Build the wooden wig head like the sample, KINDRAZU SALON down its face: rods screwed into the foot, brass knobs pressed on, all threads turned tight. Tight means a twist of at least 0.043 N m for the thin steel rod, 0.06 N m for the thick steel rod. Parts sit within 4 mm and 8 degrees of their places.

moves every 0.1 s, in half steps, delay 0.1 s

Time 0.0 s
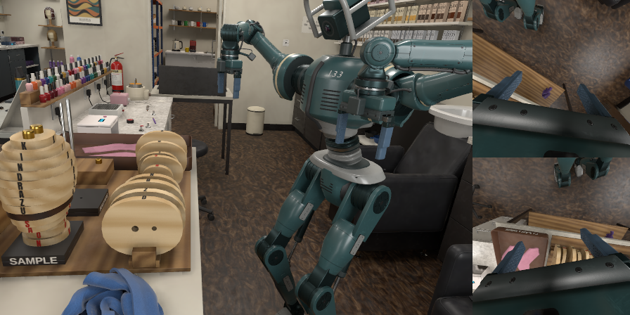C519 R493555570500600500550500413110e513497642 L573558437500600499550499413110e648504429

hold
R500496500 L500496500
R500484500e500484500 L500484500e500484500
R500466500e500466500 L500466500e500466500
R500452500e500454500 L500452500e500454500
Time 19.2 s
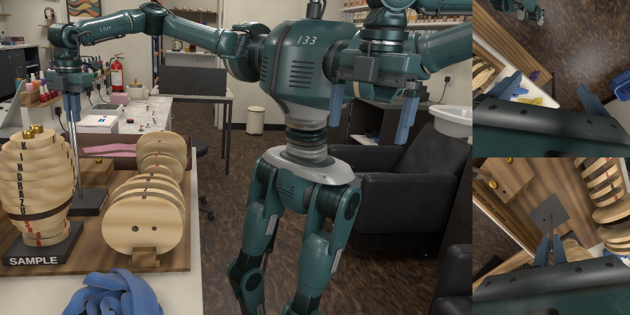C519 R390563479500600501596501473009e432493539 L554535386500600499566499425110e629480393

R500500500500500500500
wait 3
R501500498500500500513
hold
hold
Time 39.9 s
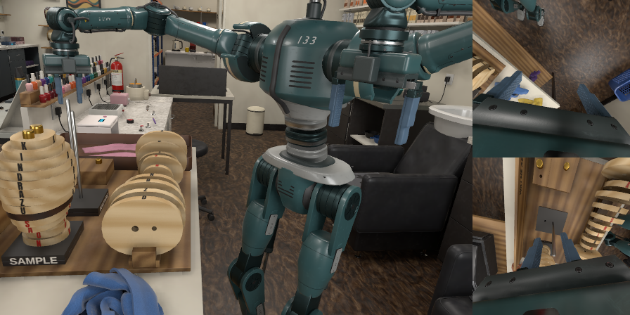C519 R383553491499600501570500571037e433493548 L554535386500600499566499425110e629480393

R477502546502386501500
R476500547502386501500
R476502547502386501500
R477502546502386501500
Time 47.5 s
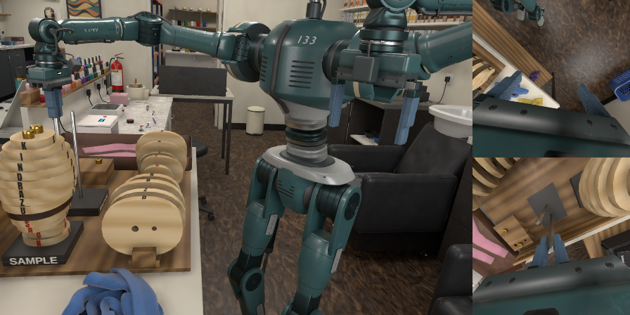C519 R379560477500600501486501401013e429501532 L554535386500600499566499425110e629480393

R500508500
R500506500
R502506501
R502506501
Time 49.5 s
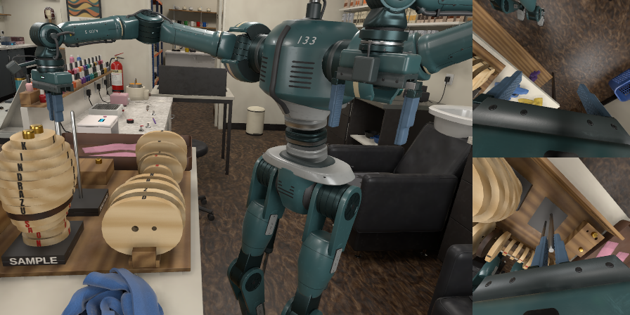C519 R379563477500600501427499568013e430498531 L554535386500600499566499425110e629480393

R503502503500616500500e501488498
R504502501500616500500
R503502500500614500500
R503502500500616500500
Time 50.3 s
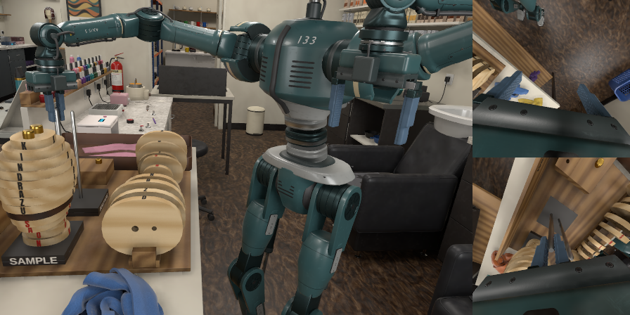C519 R379563477500600501575499566013e430497531 L554535386500600499566499425110e629480393

R501502498500616500500
R501502498500614500500e500502500
R501502498500616500500
R501502498500608500500
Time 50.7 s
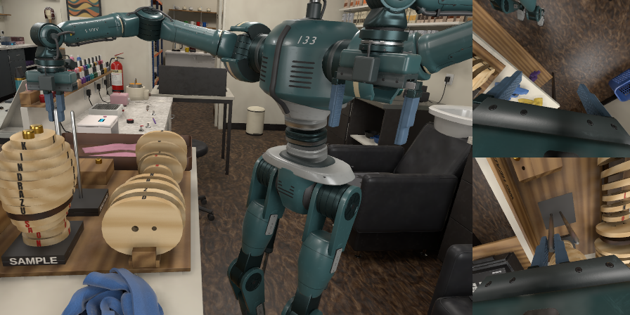C519 R380563477500600501599500489013e430496531 L554535386500600499566499425110e629480393

R501502498500570500500
R501502498500526500500
hold
hold
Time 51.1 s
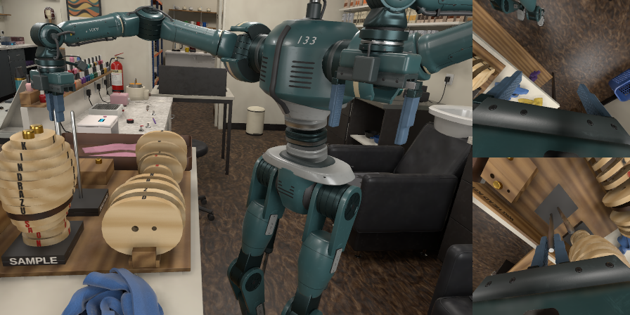C519 R380563477500600501591501459013e430496531 L554535386500600499566499425110e629480393

R500500500500500500500
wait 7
R500498500500500500513
R500500500
hold
hold
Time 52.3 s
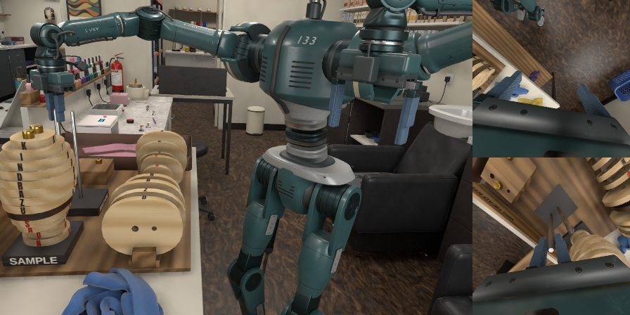C519 R380563477500600501591500459026e430496531 L554535386500600499566499425110e629480393

hold
R500502500500472500500
R500502500500426500500
R500502500500396500500
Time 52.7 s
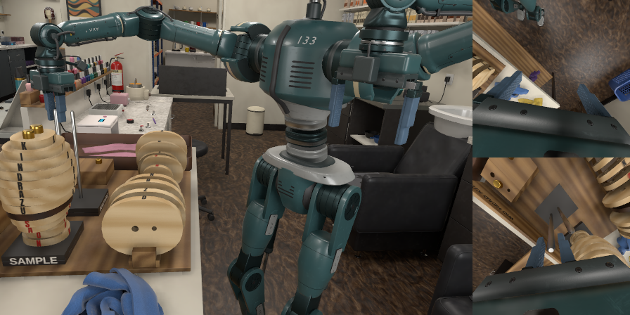C519 R380563477500600501596500472026e430497531 L554535386500600499566499425110e629480393

R500502500500388500500
R500500500500386500500
R500500500500384500500
R500500500500386500500
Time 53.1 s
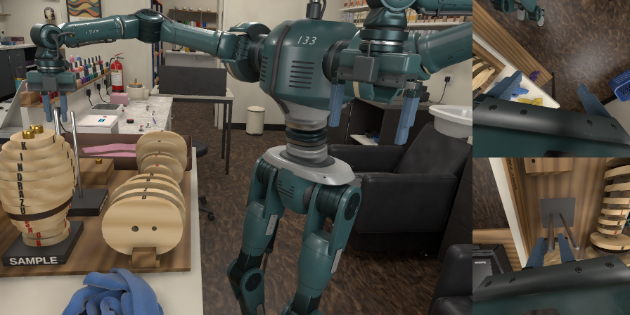C519 R380563477500600501586499550026e430499532 L554535386500600499566499425110e629480393

R500500500500386500500
R500498500500386500500e500500500
R500500500500388500500
R500500500500386500500
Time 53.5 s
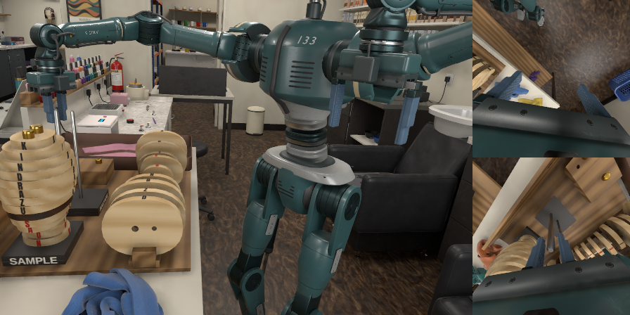C519 R380563477500600501522499597026e430499532 L554535386500600499566499425110e629480393

R499502502500386500500
R499500502500386500500
R500500500499386502500
R500500500500386500500
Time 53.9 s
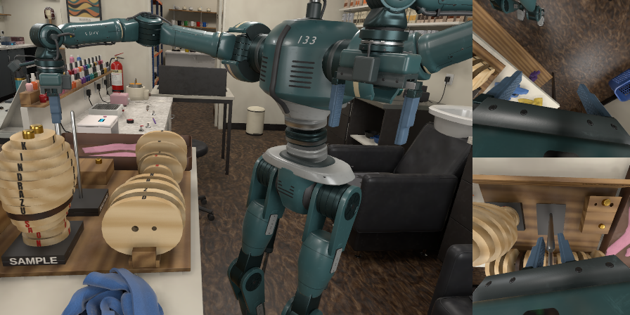C519 R380563477500600501444499583026e429501533 L554535386500600499566499425110e629480393

R500500500500386500500e500502500
R500500500500386500500
R500500500500386500500
R502500501500386500500
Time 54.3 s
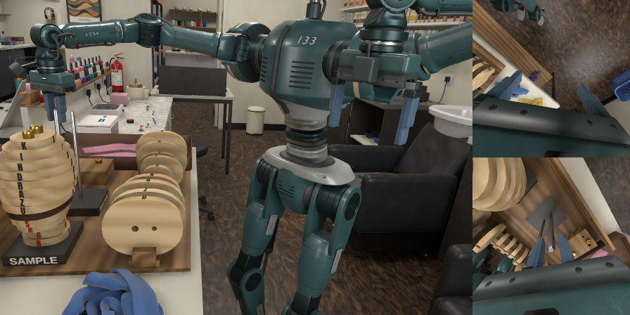C519 R379563477500600501401500516026e429502533 L554535386500600499566499425110e629481393

R500500500500386500500
R500500500500384500500e500498500
R500500500500386500500
R500500500500386500500
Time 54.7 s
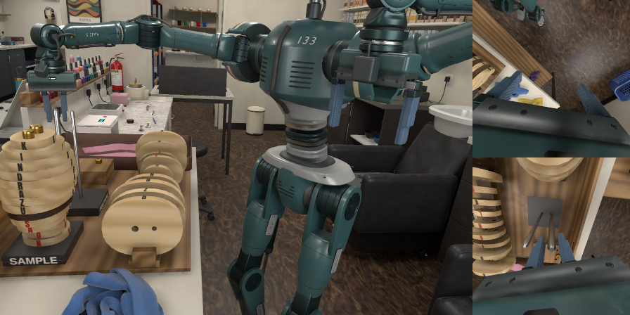C519 R380563477500600501422501438026e429502533 L554535386500600499566499425110e629480393

R500500500500388500500
R500500500500414500500
R500500500501458498482
hold
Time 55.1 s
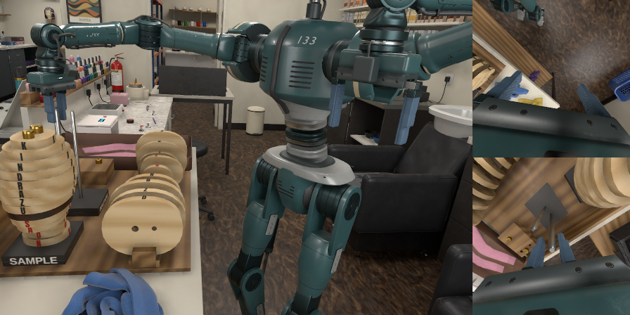C519 R380563477500600501478501402026e429503533 L554535386500600499566499425110e629480393

R500500500500500500500
hold
hold
R499500502500530500500
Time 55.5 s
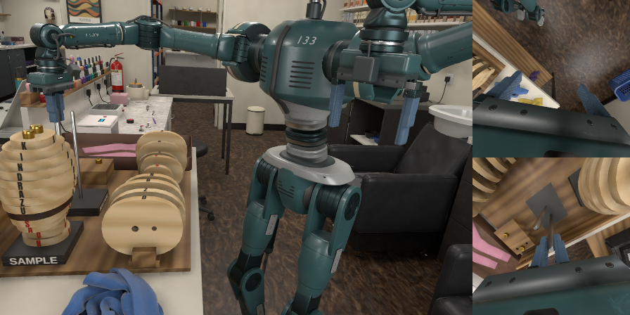C519 R380563477500600501480501402013e429503533 L554535386500600499566499425110e629480393

R499500502500574500494
R500500503500604500500
R500500503500612500500e500492500
R500500503500616500500
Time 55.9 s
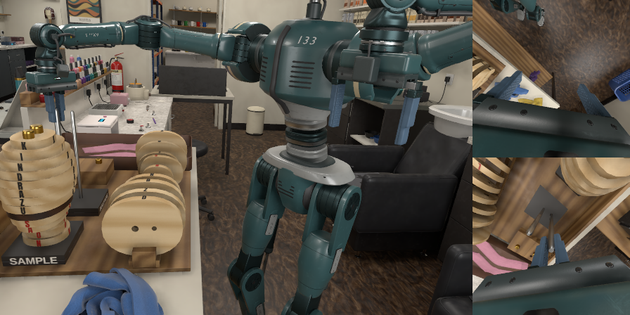C519 R380563477500600501432501427013e429503533 L554535386500600499566499425110e629480393

R500500503500616500500
R500500503500614500500
R500500503500614500500
R500500503500616500500
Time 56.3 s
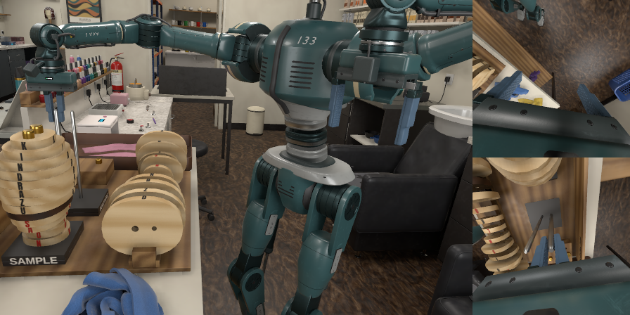C519 R380563477500600501400500500013e429502533 L554535386500600499566499425110e629480393

R500500503500614500500e500490497
R500500503500614500500
R500500503500614500500
R500500503500616500500
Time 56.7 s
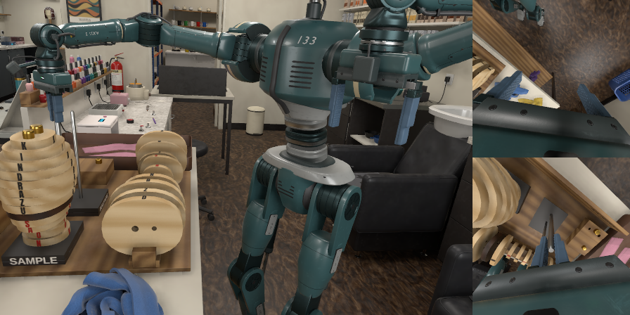C519 R379563477500600501432499573013e429501533 L554535386500600499566499425110e629480393

R500500503500616500500
R502500501500614500500
R502500501500614500500e500490494
R502500501500614500500
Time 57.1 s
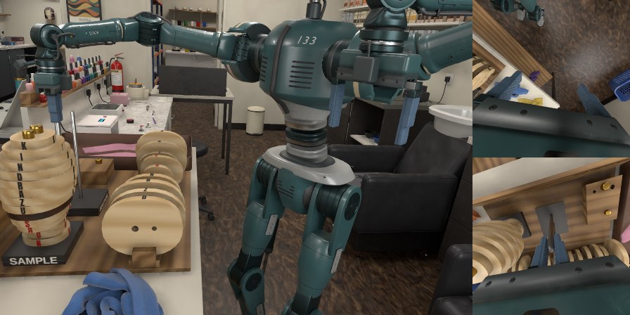C519 R379563477500600501508499600013e430500532 L554535386500600499566499425110e629480393

R502500501500614500500
R502502501500614500500
R502502501500616500500
R502502501500616500500
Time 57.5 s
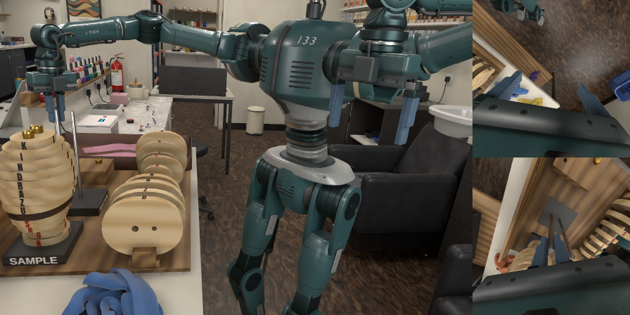C519 R379563477500600501579499562013e430499532 L554535386500600499566499425110e629480393

R502502501500614500500e501490496
R500502500500614500500
R500502500500616500500
R500502500500586500500
